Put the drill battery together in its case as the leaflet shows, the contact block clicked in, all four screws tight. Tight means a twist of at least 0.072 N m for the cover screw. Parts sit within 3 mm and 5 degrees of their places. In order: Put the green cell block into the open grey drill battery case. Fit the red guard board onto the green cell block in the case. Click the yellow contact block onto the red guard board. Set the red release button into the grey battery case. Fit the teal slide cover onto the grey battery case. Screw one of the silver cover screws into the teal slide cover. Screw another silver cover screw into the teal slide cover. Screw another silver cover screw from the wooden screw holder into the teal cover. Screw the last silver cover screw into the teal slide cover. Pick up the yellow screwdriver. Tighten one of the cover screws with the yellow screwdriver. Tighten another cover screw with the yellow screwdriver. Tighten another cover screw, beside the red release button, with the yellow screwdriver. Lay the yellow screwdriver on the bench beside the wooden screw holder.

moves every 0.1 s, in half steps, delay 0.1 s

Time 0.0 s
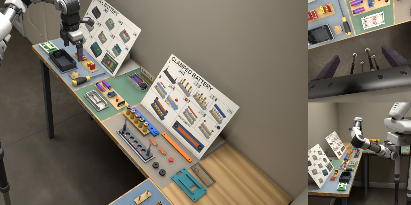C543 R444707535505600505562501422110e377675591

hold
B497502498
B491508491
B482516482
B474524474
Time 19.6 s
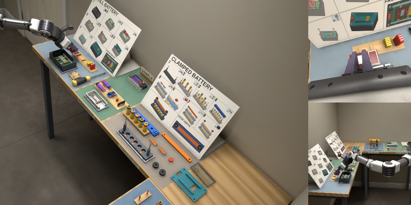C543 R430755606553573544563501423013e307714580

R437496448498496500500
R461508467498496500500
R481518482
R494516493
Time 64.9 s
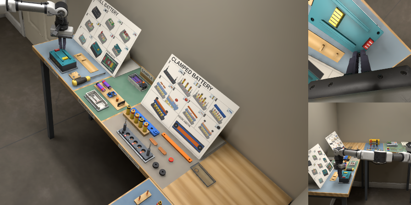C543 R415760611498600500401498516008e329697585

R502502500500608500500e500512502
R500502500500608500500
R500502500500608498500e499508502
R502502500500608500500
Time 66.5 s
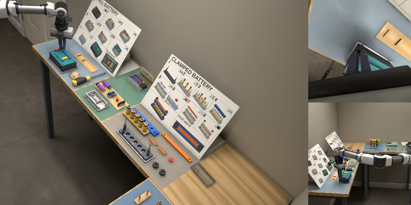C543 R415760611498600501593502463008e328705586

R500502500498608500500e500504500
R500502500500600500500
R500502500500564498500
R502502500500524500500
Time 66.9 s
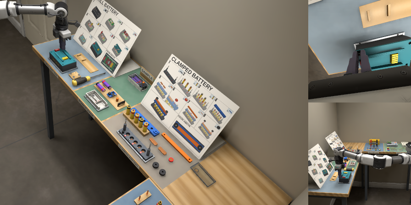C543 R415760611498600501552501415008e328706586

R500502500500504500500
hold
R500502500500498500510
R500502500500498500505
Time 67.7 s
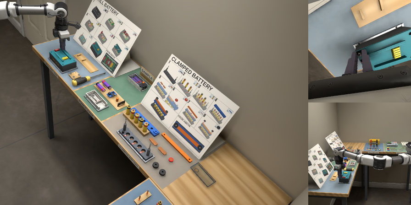C543 R415760611499600501549501413013e328706586

R500498500500498500500
R500488500500484500500
R500480500500464500500e501480498
R500484500500436500500
R500494500500410500500
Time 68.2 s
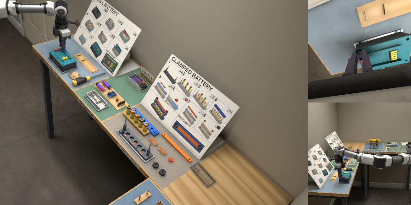C543 R415757611499600501570501429013e328703586

R500500500500398500500e500498500
R500500500500396500500e498490499
R500500500500398500500
R500500500500398500500e502494500
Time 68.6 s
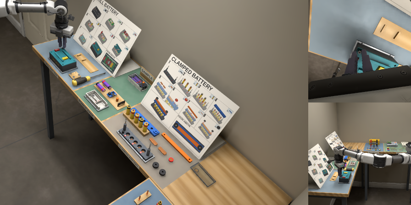C543 R415757611499600500600501497013e328703586

R502500500500396500500
R500498500500396500500e500488498
R500500500500396500500
R500500500500396500500e504490499
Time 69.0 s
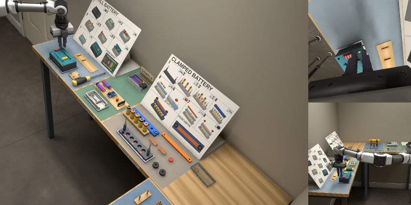C543 R415757611499600500566501575013e328701585

R500502500500398500500
R500500500500398500500e500490498
R500500500500396500500
R500498500500396500500e501488498
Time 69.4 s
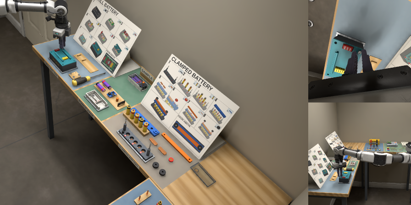C543 R415757611499600501505499600013e328699585

R500500500500396500500
R500500500500396500500e501488498
R500500500500398500500
R500500500500398500500e501488498
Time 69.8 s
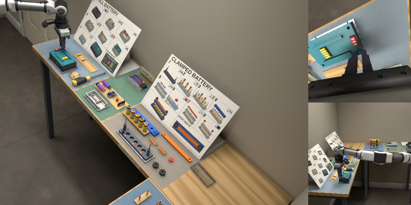C543 R415757612498600501434498575013e328697585

R500500498498396500500
R500500500500396500500e503488497
R500500500500396500500
R500500500500396500500e501486496
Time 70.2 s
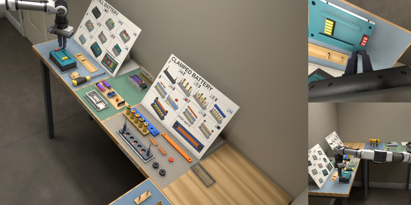C543 R415757611498600500400498497013e329694584

R500500500500398500500
R500502500500402500500e501486496
R500510500500422500500
R500516500500450500500
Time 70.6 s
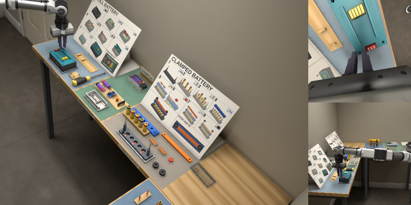C543 R415758611498600500419499441013e329692583

R500514500500476500500
R500506500500492500500
hold
R500500500500500500487
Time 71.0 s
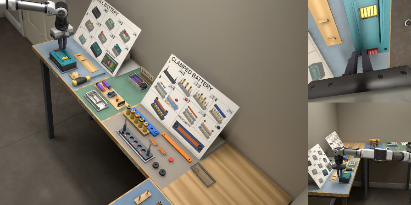C543 R415760611498600500426499433013e329693583

hold
hold
hold
hold
hold
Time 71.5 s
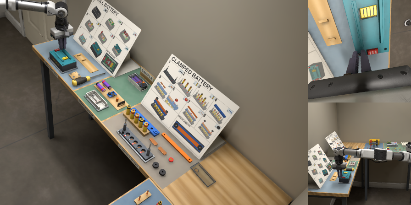C543 R415760611498600500426499433008e329693583

R500500500500508500500
R500500500500546500500e498502500
R500500500500588500500
R500500500500608500500e497510503
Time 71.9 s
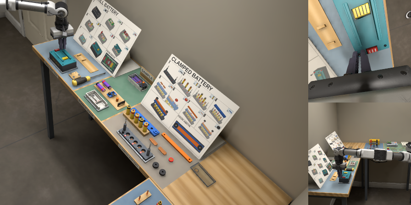C543 R415760611498600500404498471008e329694584

R500500500500610498500
R500500500500610500500
R500500500500612500500e499510502
R502500500500612500500
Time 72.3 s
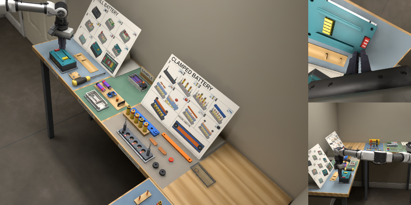C543 R414760611498600500409498542008e328697585

R502500501500610500500
R502500500500610500500e500512502
R502500500500612498500
R502500500500612498500e499508502
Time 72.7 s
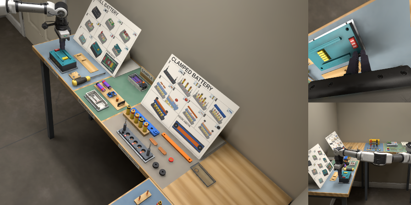C543 R414760611498600500469499595008e328700585

R502500500500612500500
R502500500500612500500e504504501
R502500500500610500500
R502500500500610498500e500508502
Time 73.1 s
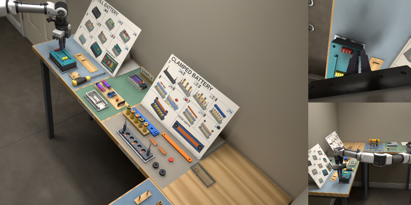C543 R414760612498600501550500587008e328701586

R501500498498612499500
R501500498500612500500e502506501
R501500498500610500500
R501500498500610500500e502506501
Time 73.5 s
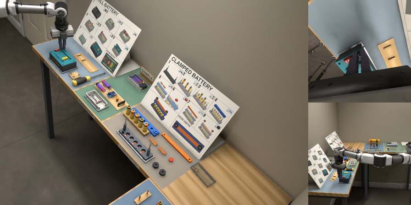C543 R415760612498600501599502512008e328703586

R501500498498612500500
R501500498498612500500e500506500
R501500498498612500500
R501500498500612498500e496506501
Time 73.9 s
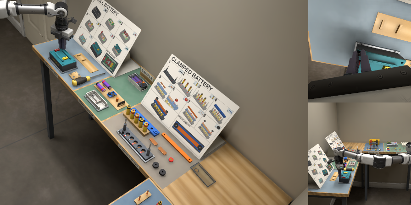C543 R415760612498600501575502434008e328705586

R500500498500604498500
R500500498498564500500
R500500498498524500500
hold
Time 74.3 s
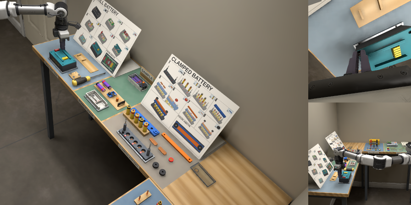C543 R415760611498600500544501410008e328706586

hold
R500500500500498500510
R500500500500498500505
hold
hold
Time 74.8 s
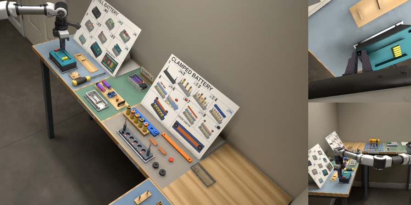C543 R415760611499600500545501410018e328706586

R500500500
hold
R500498500500498500500
R500490500500484500500e500486498
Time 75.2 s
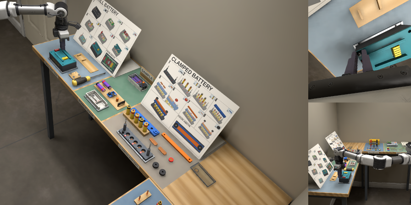C543 R415760611499600500545501411013e328706586

R500482500500464500500
R500486500500434500500
R500496500500410500500e502492500
R500500500500398500500
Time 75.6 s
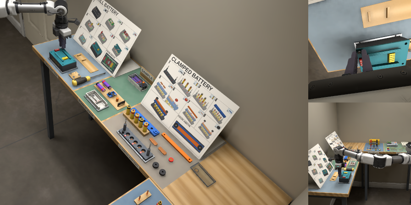C543 R415757611498600500585501448013e328703586

R500500500500396500500e502492500
R500500500500396500500
R500500500500396500500e498492499
R500500500500396500500
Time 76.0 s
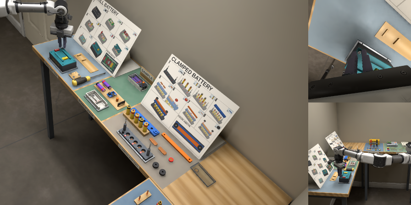C543 R415757611499600500599501513013e328702586

R500498500500396500500e504490499
R500500500500396500500
R500500500500396500500e504490499
R500500500500396500500
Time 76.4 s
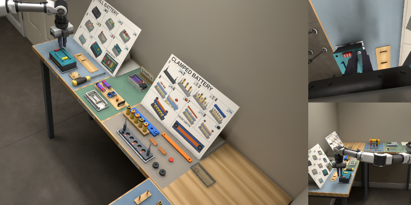C543 R415757611499600500561500579013e328700585

R500500500500394500500e500490498
R500500500500394500500
R500500500500396500500e501488498
R500500500500396500500
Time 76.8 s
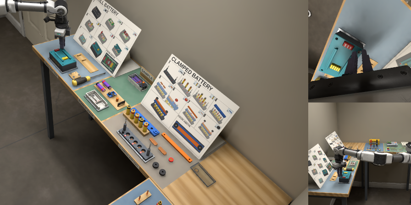C543 R415757611499600501478499597013e328698585

R500500500500396500500e501488498
R500500500500396500500
R500500500500396500500e501488498
R500500498498396500500
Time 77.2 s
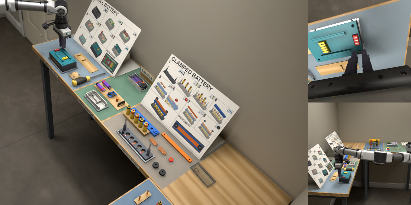C543 R415757611498600501416498554013e328696584

R500500500500396500500e505486497
R500500500500396500500
R500498500500396500500e501484496
R500500500500394500500
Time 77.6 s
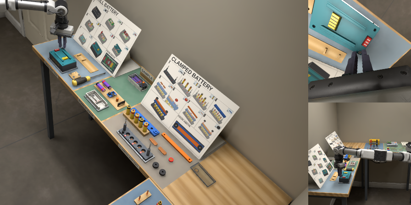C543 R415757611498600500402498479013e329693584

R500502500500400500500e503486495
R500510500500422500500
R500516500500450500500
R500514500500476500500
